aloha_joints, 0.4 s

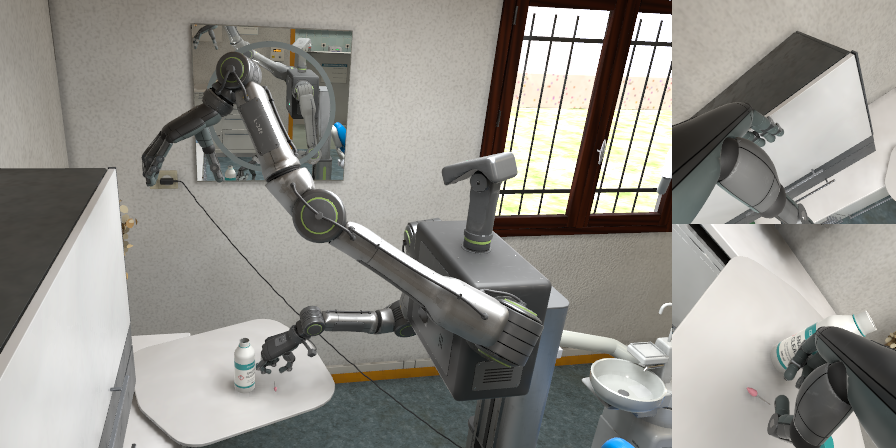R joints -10 27 111 11 -64 3, 469 -474 61, 0 -24 -97, 100 2 0, 12, tips 20 35 128, 21 77 129, 7 52 88, -12 48 79, -26 46 71. L joints 119 3 39 12 -115 30, 706 -81 880, 0 0 -100, -100 0 0, 114, tips 18 13 147, 25 -124 148, 5 -124 149, -15 -125 145, -33 -123 122. Torso joints 929. Camera 635 1112 1257, -20 -91 -38, -98 19 5
[2.069, 0.050, 0.675, 0.210, -2.013, 0.525, 1.00, 0.018, 0.013, 0.147, 0.025, -0.124, 0.148, 0.005, -0.124, 0.149, -0.015, -0.125, 0.145, -0.033, -0.123, 0.122, -0.173, 0.477, 1.943, 0.192, -1.112, 0.061, 0.10, 0.020, 0.035, 0.128, 0.021, 0.077, 0.129, 0.007, 0.052, 0.088, -0.012, 0.048, 0.079, -0.026, 0.046, 0.071, 0.929]

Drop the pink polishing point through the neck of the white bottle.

[2.069, 0.051, 0.674, 0.210, -2.013, 0.525, 1.00, 0.018, 0.013, 0.147, 0.025, -0.124, 0.148, 0.005, -0.124, 0.149, -0.015, -0.125, 0.145, -0.033, -0.123, 0.122, -0.170, 0.440, 1.898, 0.163, -1.074, 0.047, 0.10, 0.020, 0.034, 0.128, 0.020, 0.076, 0.129, 0.007, 0.052, 0.088, -0.012, 0.048, 0.079, -0.025, 0.046, 0.071, 0.928]
